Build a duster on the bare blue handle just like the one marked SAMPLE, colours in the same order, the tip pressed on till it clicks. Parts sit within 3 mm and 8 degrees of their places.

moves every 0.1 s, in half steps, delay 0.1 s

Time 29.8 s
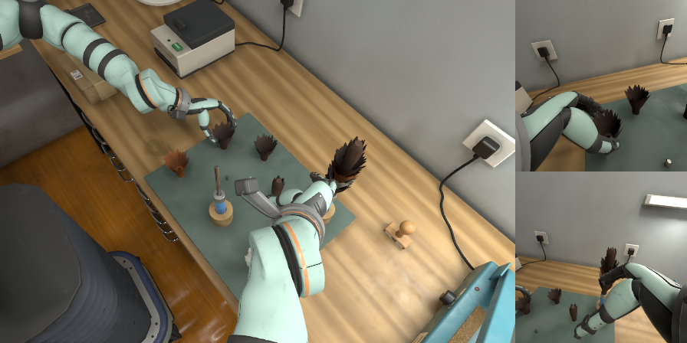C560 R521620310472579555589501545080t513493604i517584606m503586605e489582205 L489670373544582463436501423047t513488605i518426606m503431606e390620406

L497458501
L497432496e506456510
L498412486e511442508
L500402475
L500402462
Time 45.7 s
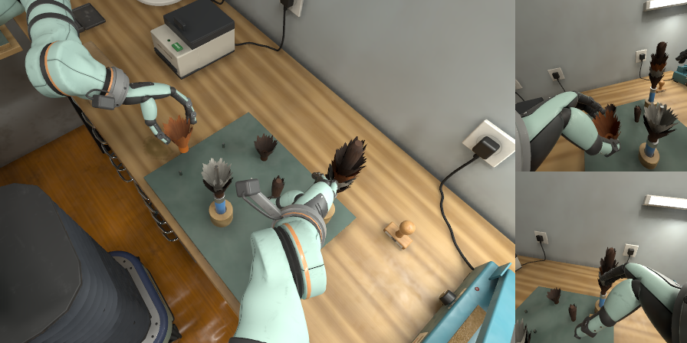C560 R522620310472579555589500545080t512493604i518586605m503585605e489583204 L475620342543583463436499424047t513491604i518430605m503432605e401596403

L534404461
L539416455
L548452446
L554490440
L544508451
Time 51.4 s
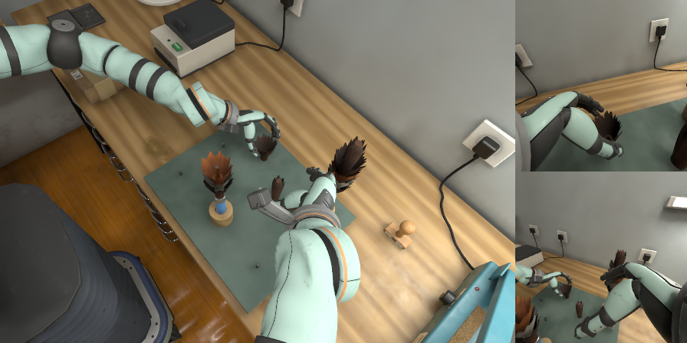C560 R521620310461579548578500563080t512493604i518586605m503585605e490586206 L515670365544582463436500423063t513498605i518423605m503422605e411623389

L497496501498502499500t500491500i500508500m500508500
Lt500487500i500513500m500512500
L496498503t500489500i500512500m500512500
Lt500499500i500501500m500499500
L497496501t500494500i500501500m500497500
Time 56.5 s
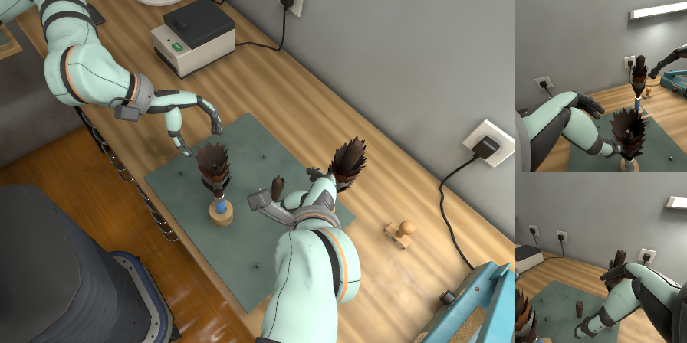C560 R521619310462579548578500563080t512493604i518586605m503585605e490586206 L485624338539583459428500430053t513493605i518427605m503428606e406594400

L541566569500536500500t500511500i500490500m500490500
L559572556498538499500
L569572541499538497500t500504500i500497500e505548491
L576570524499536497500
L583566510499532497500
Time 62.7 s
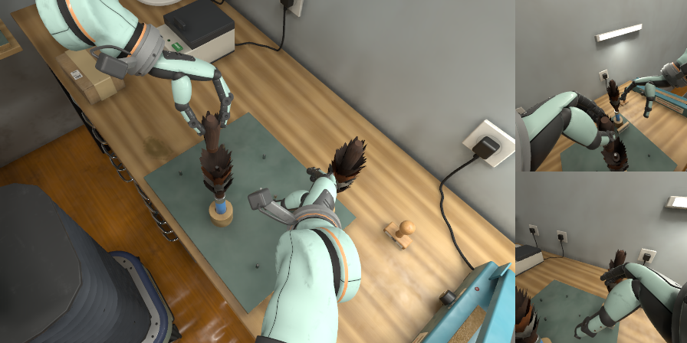C560 R521620310461579548578500563080t512493604i518586605m503585605e490586206 L490599325526585454413500450018t513477605i517446606m503446605e409569390

hold
hold
L496498503
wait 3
L500518500493500496500e500516509
Re501496503 L503540499488500494500t500489497i500508497m500504499
L500548500489500494500
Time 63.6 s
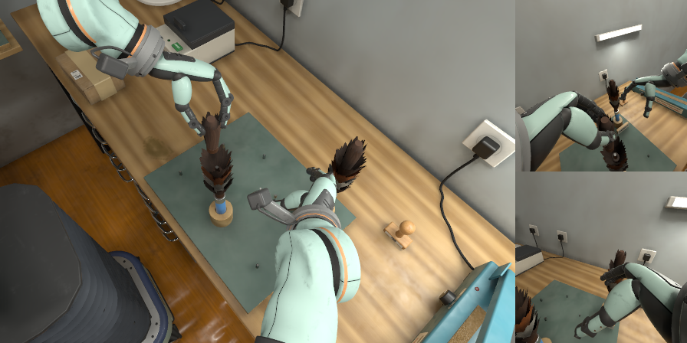C560 R521620310461579548578500563080t512493604i518586605m503585605e490586206 L491602325527583451413500450018t513478605i517446606m503446605e409572392

L497544501
L496534500
L496520500
L496516500
L496516500
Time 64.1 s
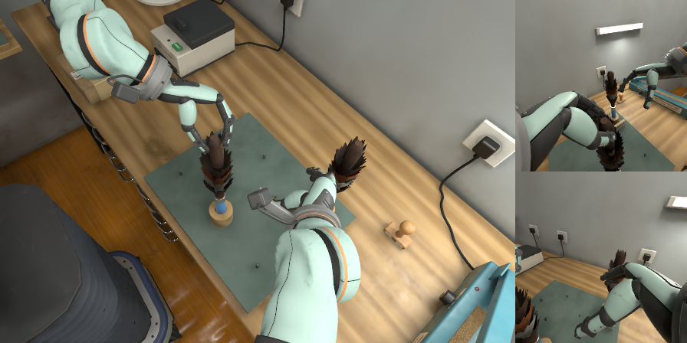C560 R521619310461579548578500563080t512493604i518586605m503585605e490585206 L491612325529581449413500450018t514477604i518447605m503447605e410578394

L497512501
hold
hold
hold
hold
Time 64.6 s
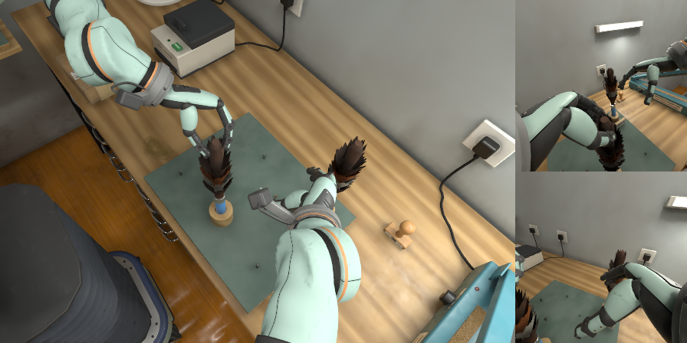C560 R521620310461579548578500563080t512493604i518586605m503585605e490585206 L491614325529581449413500451018t513477604i518447605m503446605e410579394

hold
hold
L497500501t501487496i500509497m500505498
Lt502480493i499514495m501507497
L496502500t502479493
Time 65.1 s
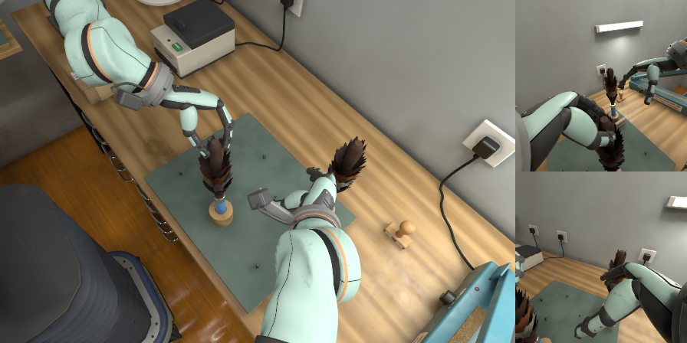C560 R521620310461579548578500563080t512493604i518586605m503585605e490585206 L491615325529581449413500451018t513477604i518447605m503446605e410580394

L496506500i499515495m501507497
L497510501
L497512501
hold
L500510500
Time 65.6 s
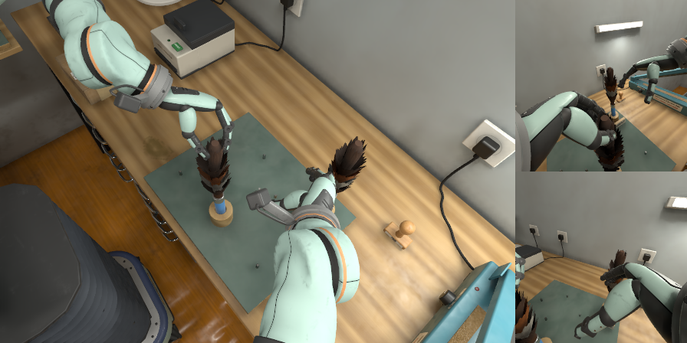C560 R521619310461579548578500563080t512493604i518586605m503585605e490585206 L491615325529581449413500451017t515477604i519447605m504447604e410581394

hold
hold
Lt498479493m500506499
hold
L497506501
L497498501
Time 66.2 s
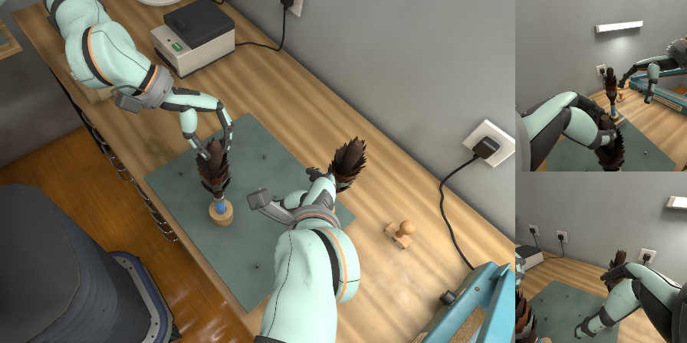C560 R521620310461579548578500563080t512493604i518586605m503585605e490585206 L491615325529581449413500451017t515477604i519447605m504447605e410581394

L498490499
L498486499
L496484500
Lm500508497
hold
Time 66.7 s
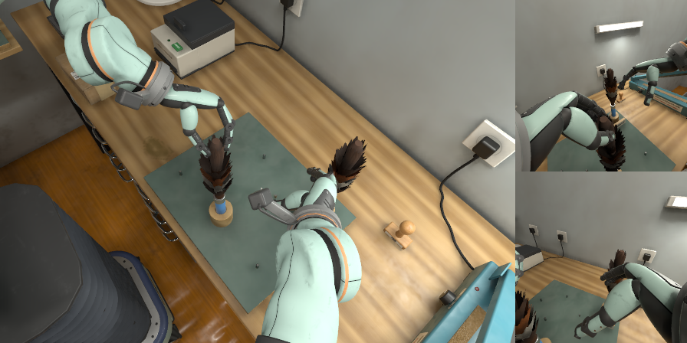C560 R521620310461579548578500563080t512493604i518586605m503585605e490585206 L491613325529581449413499450017t512477604i519447605m503446606e410579394

hold
hold
hold
L497476501t501482495i499513496m501507497
L496454500t501485495i499511496m501506497
L496444500t501486496i499510497
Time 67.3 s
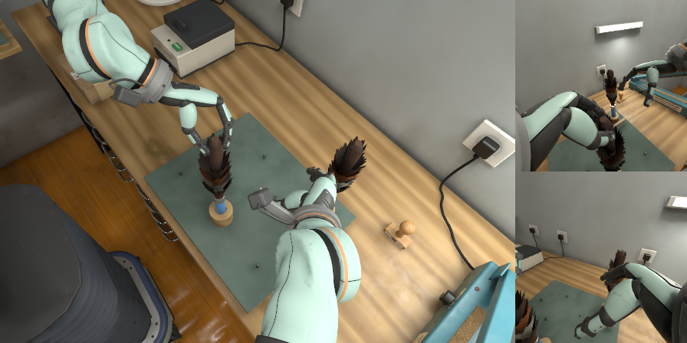C560 R521620310461579548578500563080t512493604i518586605m503585605e490585206 L491609325529581449413500451017t512477604i519448605m503447606e409576393

L497444501t501487496i499509497m500505498
L497454501t501487497i499508497
L497468501501500498500t501488497
L497482501m501504498
Li499507498
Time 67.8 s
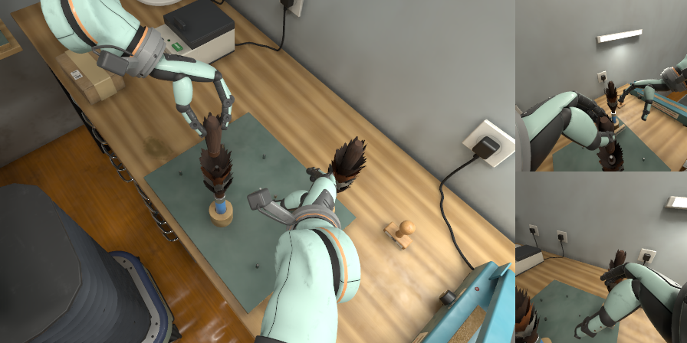C560 R521620310461579548578500563080t512493604i518586605m503585605e490585206 L491599325529581449413500451018t512478604i518448605m503447605e408571392

hold
hold
Lm500504499
Lt502489498
hold
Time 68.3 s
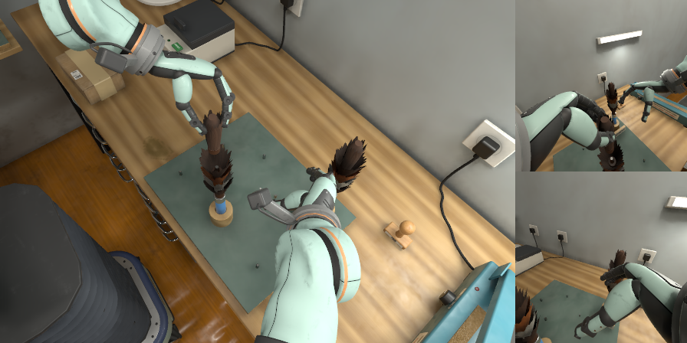C560 R521620310461579548578500563080t512493604i518586605m503585605e490585206 L491599325529581449413500451018t512478604i518447605m503446605e408571392

Lt502489497
L497500501
L496518500501500498500
L496540500500500496500
L496548500
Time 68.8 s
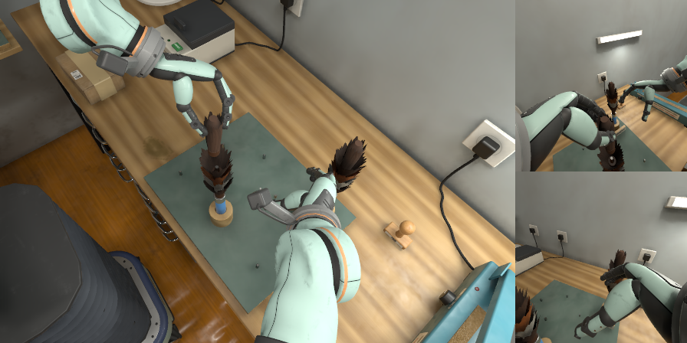C560 R521620310461579548578500563080t512493604i518586605m503585605e490585206 L491604325530581449413502450018t514478604i518447605m503447605e409573393

L496546500
L496534500
L497522501
L497516501
L496514498
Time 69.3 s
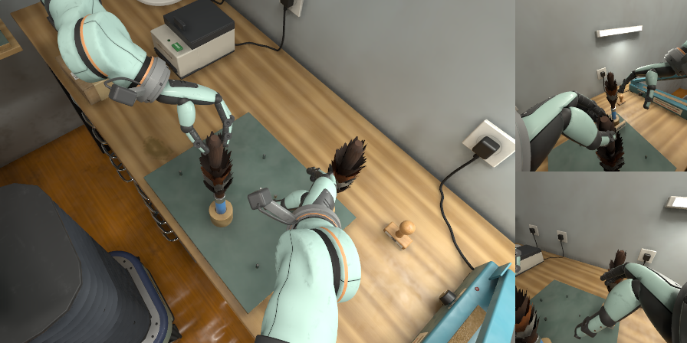C560 R521620310461579548578500563080t512493604i518586605m503585605e490585206 L491612325531580449413502451018t514478604i518447605m503447605e410579394

L496514498500500500500
hold
Lt498489498
hold
hold
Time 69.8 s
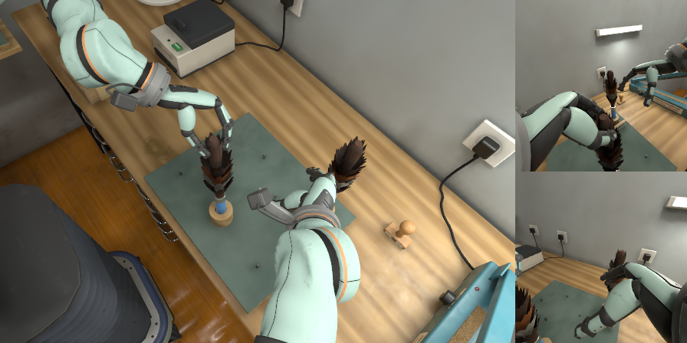C560 R521620310461579548578500563080t512493604i518586605m503585605e490585206 L491614325531580449413502450017t515477604i518448605m503447605e410580394

L497504501t497486496i499509497m500504499
R497496501 L497506501t499478493i499514495m500507498
L497510501t499474490i499516493m500508497
L497516501t500473490i499517493m501509497
L498520499t499474490
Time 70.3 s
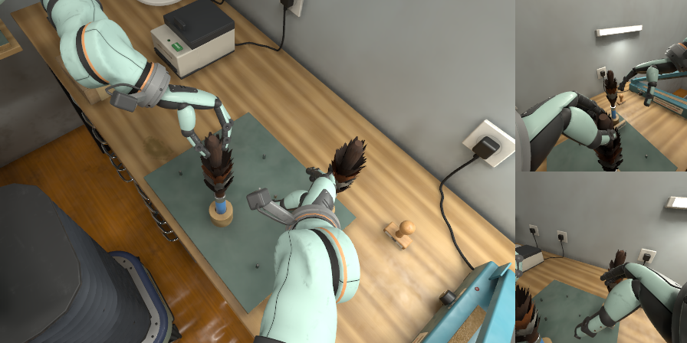C560 R521619310462579548578500563080t512493604i518586605m503585605e490585206 L491614325532580449413503450015t515476604i519450605m503448604e410581394

L500522500t500474490
L502520501
Li498508497m500505498
Lt502490496i498507498m500503500
Lt500508504i499494503m499495503
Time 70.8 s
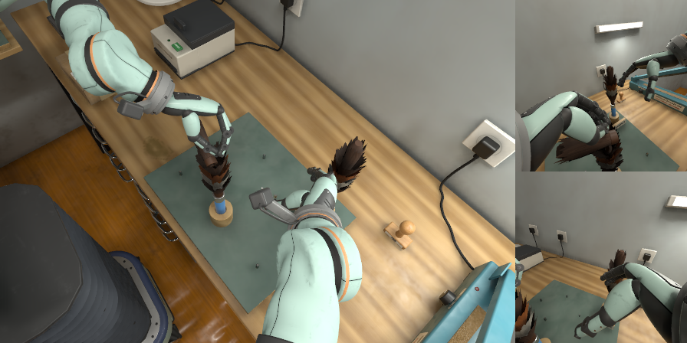C560 R522620310461579548578500563080t512493604i518586605m503585605e490585206 L491618325531580449413502451000t512462600i518457603m504456602e410583394

Lt500509504i500494502
hold
hold
hold
Lt500503501
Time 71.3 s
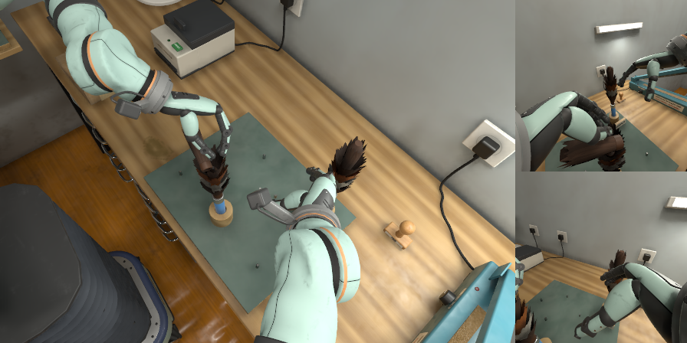C560 R521620310461579548578500563080t512493604i518586605m503585605e490585206 L491617325531580449413502451005t512469604i518451605m503451605e410583394

hold
Lm500498501
hold
hold
Rm500499500 Lt500503500
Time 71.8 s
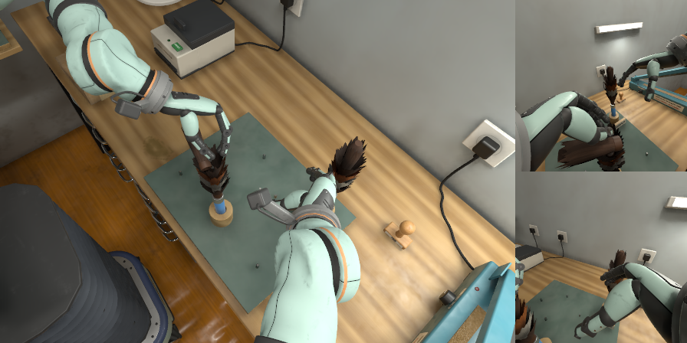C560 R521619310461579548578500563080t512493604i518586605m503585605e490585206 L491617325531580449413502451006t513470604i518451605m503451605e410583394

Rt501499500i499501500m500488499
Rt500498500i497502499m500464487 Lm500498501
Rt500497500i496503499m501456467 Lm500497501
Rm502468462 Lt499503501
Ri498503499m501487472
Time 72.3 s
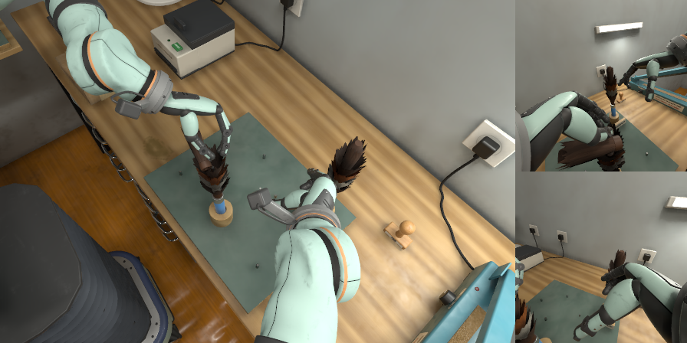C560 R521619310461579548578500563062t512491604i514587605m504543582e490585206 L491617325531580449413502451007t513470604i518451605m503451605e410583394

Rt500499500m501497488
Rm500499495
Rm500500498 Lt499504501
R486494502499502502500t500509501i499495501 Lm500496501
R464490504501508507500t500511501i500489501
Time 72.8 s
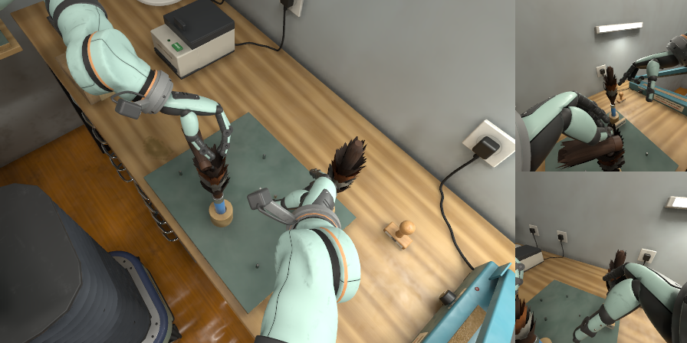C560 R520619310461579548578501562058t513492604i513587604m505537562e490585206 L491617325531580449413502451007t513470604i518451605m504451605e410583394

R447486506501510512500t500513501i500489501
R438484506500512513500t500512500i500488500
R437484508500514513500t500512500i500487500
R437486508499512515500t500512500i500488500 Lt499500500m500500501
R435486509499512515500t500502500i500499500 Lt500498499m500502499
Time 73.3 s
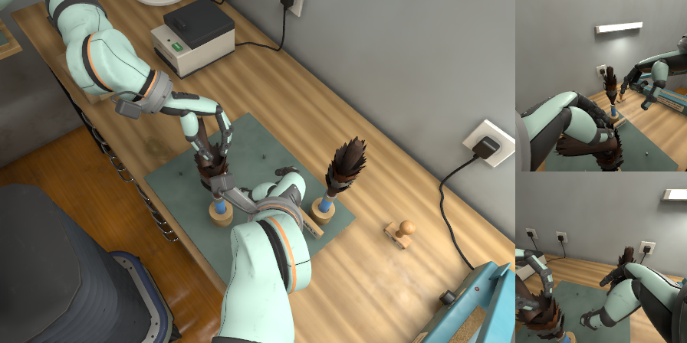C560 R506616312459574553584509553031t513510605i513569605m505537562e487581204 L491617325531580449413502451012t512474605i518451605m503448606e410583394

R437486508499512515500t500505500i500496500m500500499
R444486507500512513500t500501500i500495500m501500500 Lm500502499
R454488505500508509500t500503500i500495500m500500501 Lt500499500
R471492503499504506500t500501500i500499500m500500501
R487494502t500506499i500495499m500500499
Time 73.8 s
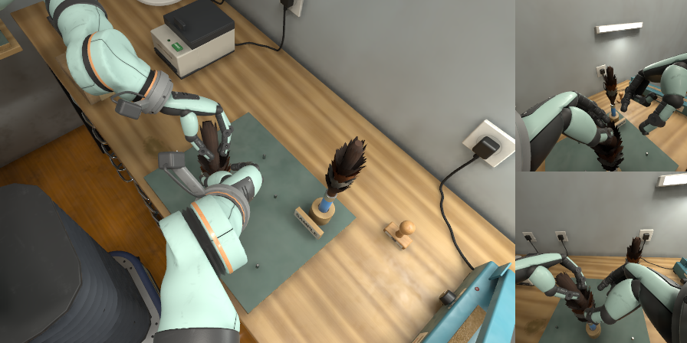C560 R492613314456569557588520544022t513515605i513562605m505537563e487579204 L491617325531580449413502451008t512471604i518451605m503450605e410583394

Rt500502500i500499500m500500499
R496498500500500500500t500502500i500497500
R496498500i500501500m500500501
hold
Ri500501500
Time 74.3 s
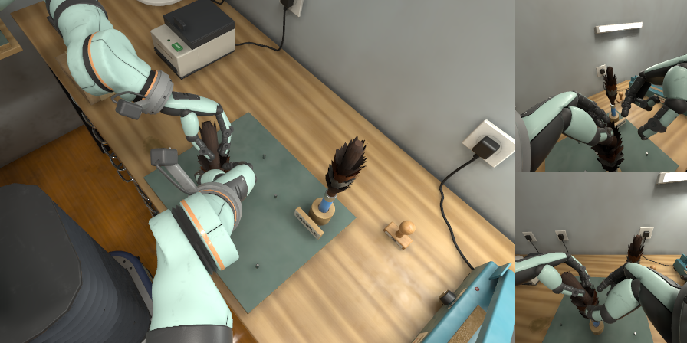C560 R492613314456569557588520544019t513518605i513561605m505537562e487578204 L491617325531580449413502451007t513471604i518451605m503450605e410583394

hold
hold
hold
L495488502496502498500t500506500i500493500m500494500
L494478503493502496500t500512500i500488500m500488500
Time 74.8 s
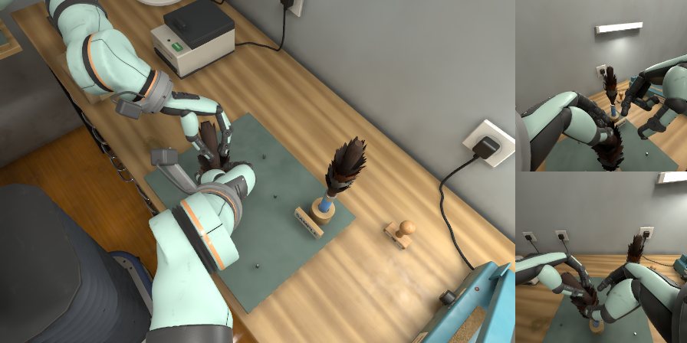C560 R492613314456569557588520544019t513518605i513561605m505537562e487579204 L491617325531580449413502451008t512471604i518451605m503450605e410583395

L493478510491502495500t500516500i500484500m500486500
L492480511489504494500t500513500i500487500m500488500
L491482513488504494500
L491484513487504495500m500496500
L492484511488504496500
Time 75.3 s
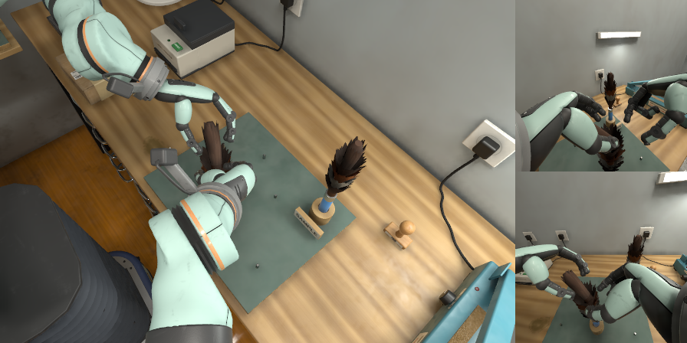C560 R492613314456569557588520544019t513518605i513561605m505537562e487579204 L490612327533573440412501453042t512488604i518433605m503433605e405585400

L491486509491504495500
L493492505495502497500
L496496503
hold
hold
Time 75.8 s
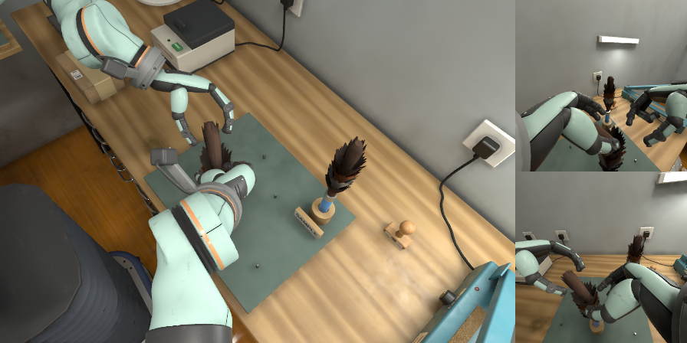C560 R492613314456569557588520544019t513518605i513561605m505537562e487578204 L489610329533569436411500455044t512489604i518432605m503432605e403586401

hold
L496500503490504497500t500498500i499501500
L496504507481508493500t501493500i499504500m500502500
L496508512478510491500t500498500i500502500
L496510512473510491500t500497500i500501500m500501500
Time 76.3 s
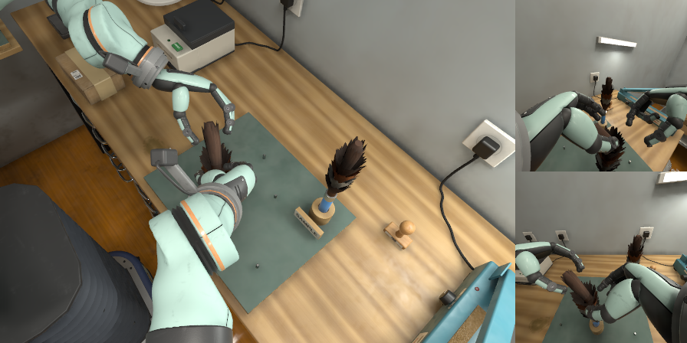C560 R492613314456569557588520544019t513518605i513561605m505537562e487579204 L489611330532560427409499460038t513485604i517435605m503434605e400593404

L499510511472512490500t500501500i500501500m500502500
L499510511472512490500
L497510510472510490500
L497510510472510488500
L495510509474512489500
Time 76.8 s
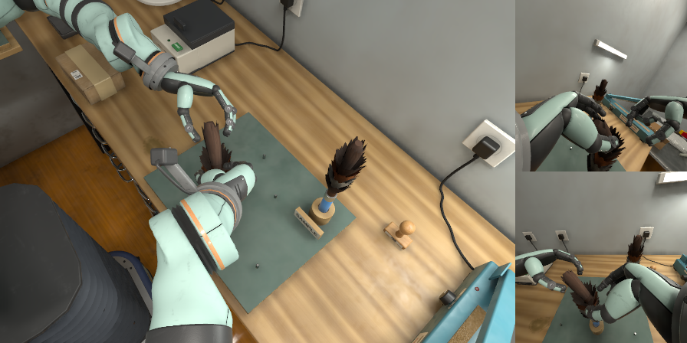C560 R492613314456569557588520544019t513518605i513561605m505537562e487578204 L489614332528536411405499470037t513486604i518436605m503436605e394605407

L497510510475510491500
L499506506479506493500
L498502504487504495500
L497500501495502497500
Le501508498
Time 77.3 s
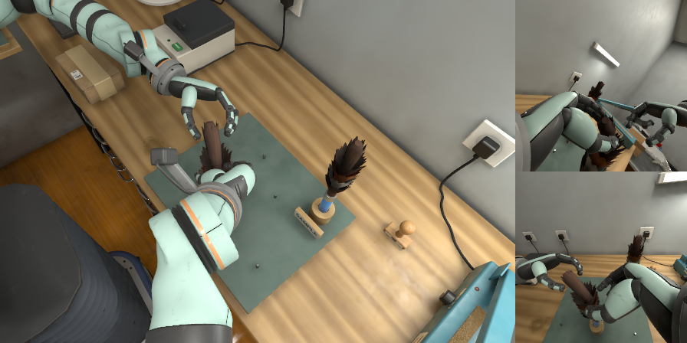C560 R492613314456569557588520544019t513518605i513561605m505537562e487578204 L489616334524520405403500476037t513486604i518436605m503436605e393606408

hold
hold
hold
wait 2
L494496495
L495496493
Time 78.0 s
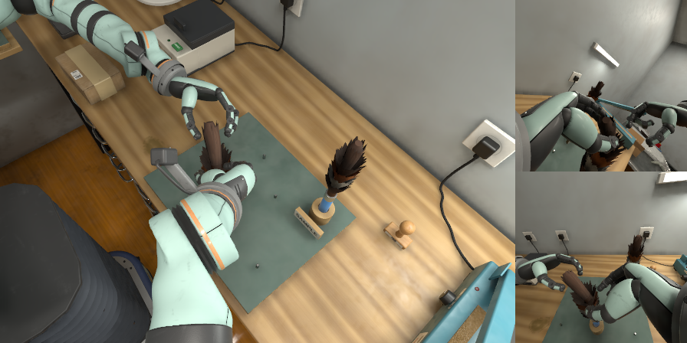C560 R492613314456569557588520544019t513518605i513561605m505537562e487578204 L489616334524520405403500476037t513486604i518436605m503436605e393605408

hold
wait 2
Lt500495500i500505500m500505500
L494496499501500498500t500489500i500511500m500511500
Lt500489500i500511500m500512500
L495496497t500492500i500508500m500508500
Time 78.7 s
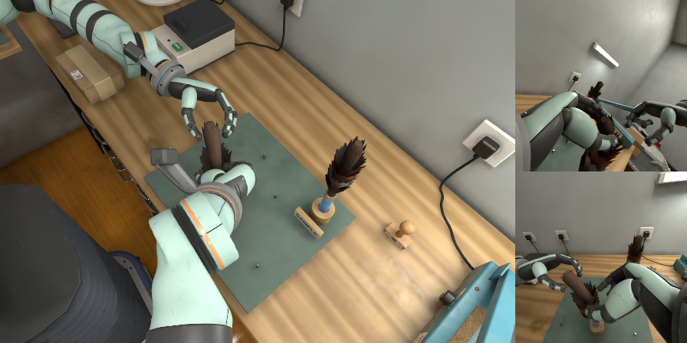C560 R492613314456569557588520544019t513518605i513561605m505537562e487578204 L489616334524520405403500476023t513479605i518443605m503443605e393605408

Lt500497499i500501499m500500499
Lt501492498i500503499m500500499
Lt501490496i500504498
Lt501491497i500505498m500502499
R509492491 L495492497502500501500t500491498i500508498m500505499
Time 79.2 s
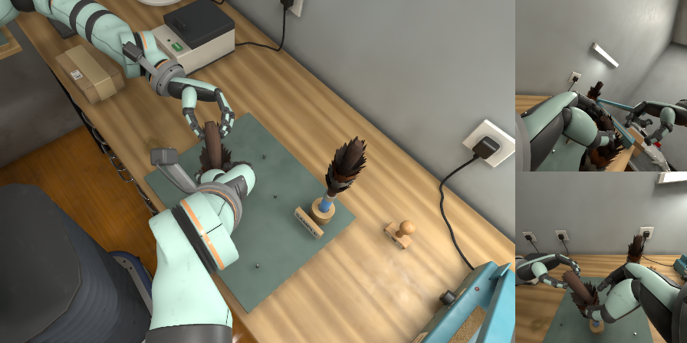C560 R492613314456569557588520544019t513518605i513561605m505537562e487578204 L489616334524520405403500476019t513476604i518444605m503444605e393605408

R532484474 L493478501505498503500
R555488468499494493500 L494468499515496506500e502474501
R575506481500484482500 L496468487524492510500t501490497e512482495
R587522498501478476500 L500470482530488511500e521470491
R585528506501478476500 L502470483534486513500
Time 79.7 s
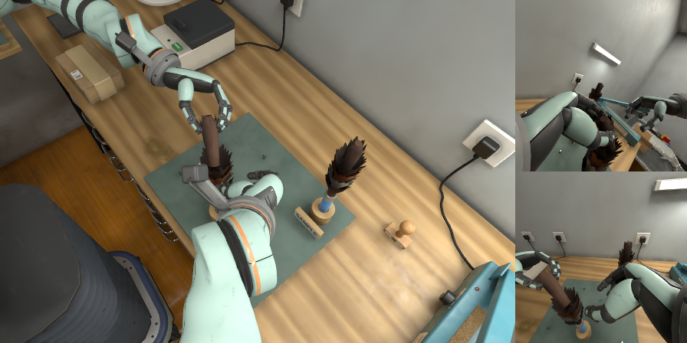C560 R509614309458574552584511553019t513518605i513561605m505537562e486580202 L488610332527537411405498470018t513477604i518445605m503445605e394598407

R571526508500482478500 L502468483534486513500
R549518505500486482500 L499468479534488513500
R528508503501492489500 L498468478534488513500
L499470481534488513500
R497498501499500497500 L500470482531488514500
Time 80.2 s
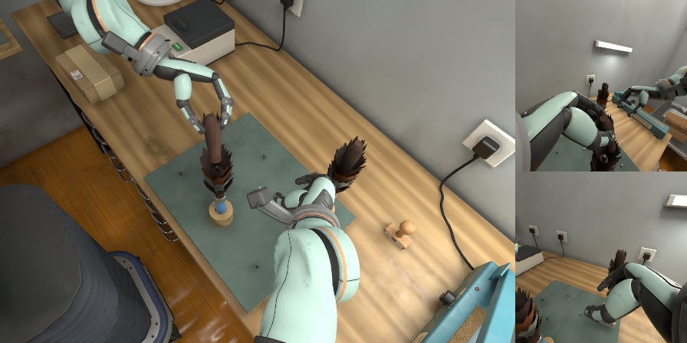C560 R521619310461579548578500562019t513518605i513561605m505537562e490585206 L490603328530566432409498458018t513476604i518445605m503445605e402579400

L500474482529488513500
L501478485526490511500
R497496501 L499482488520494508500
L498486495513496505500
hold
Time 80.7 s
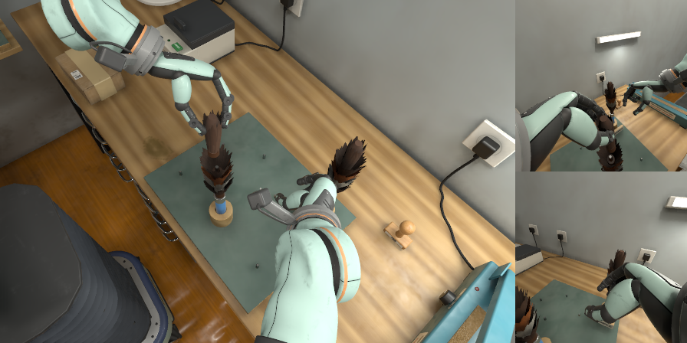C560 R521620310462579548578500562019t513518605i513561605m505537562e490585206 L491599325528582450413500451018t513476604i518445605m503445605e407566391

hold
hold
R497496501
hold
hold
hold
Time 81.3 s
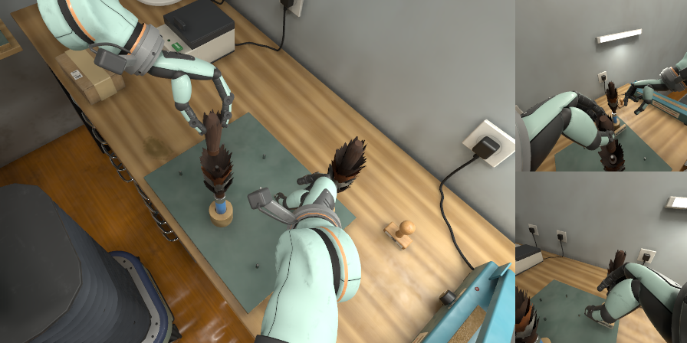C560 R521619310462579548578500562019t513518605i513561605m505537562e490585206 L491599325528582450413500451018t513476604i518445605m503445605e407565391

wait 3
R496494503 L496498503
hold
hold
L497496501
Lt502490498i499507498m501504498
L497506501502500496500
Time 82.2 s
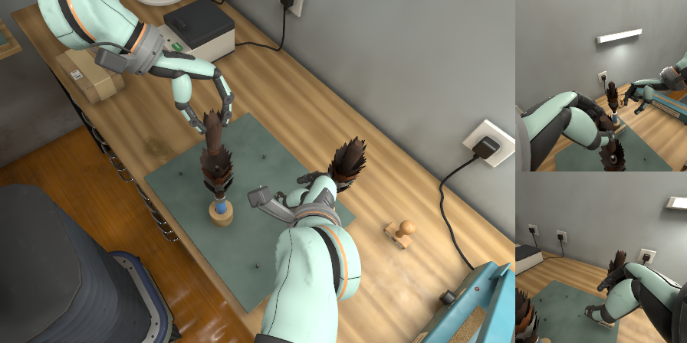C560 R521619310462579548578500562019t513518605i513561605m505537562e490585206 L491599325529582450413501451018t513477604i518445605m503446605e407566391

L496526498505500494500
L495542497507500495500
L496548498505500496500
L496538500
L496518500
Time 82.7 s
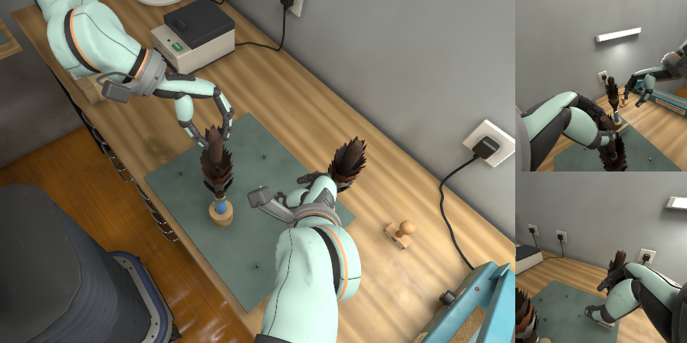C560 R521619310462579548578500562019t513518605i513561605m505537562e490585206 L491610325532583454413506451019t514477604i518445605m504446605e409571392

hold
hold
L497500501
L497506501
L496508503
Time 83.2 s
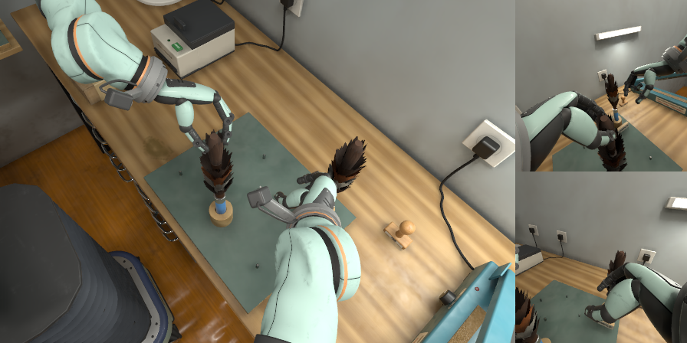C560 R521619310462579548578500562019t513518605i513561605m505537562e490585206 L491611325532583454413506451019t514477604i518445605m504446605e409572392

L496510503
L496510500
L496510498
L497506501502500501500
L497500501
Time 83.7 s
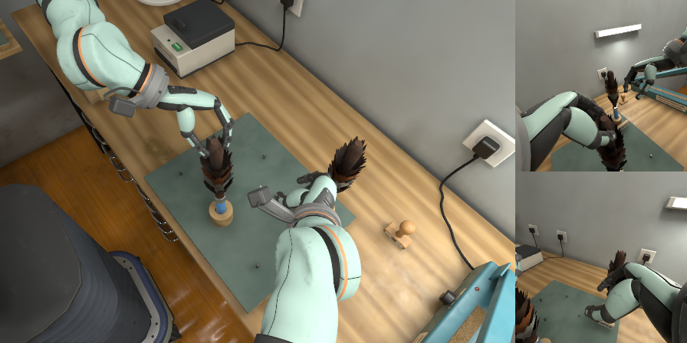C560 R521619310462579548578500562019t513518605i513561605m505537562e490585206 L491614325531583454413505451019t514477604i518445605m504446605e410574392

Lt500490497i499506498
hold
Lt500487497i499508498
L496498500t501480493i499513496m500507497
L496500500t501477492i500515495m500508497
